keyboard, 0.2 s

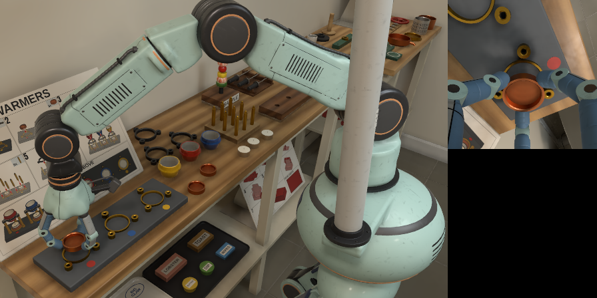R -268 678 655, 1 100 0, -10 0 -100, 41, tips 0 -24 146, 23 13 146, -30 17 146. Base. Camera 737, 3 55 83, 100 -6 0

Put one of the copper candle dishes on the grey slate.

> a1 f8 x15
